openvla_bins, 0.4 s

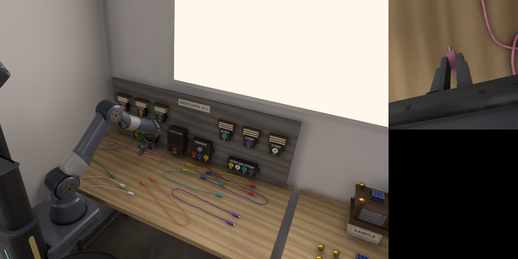R -318 140 1731, -47 67 58, 36 -45 82, 12. Base. Camera 1037, 4 -87 -49

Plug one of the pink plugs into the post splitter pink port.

129 107 137 125 210 175 0 128 128 128
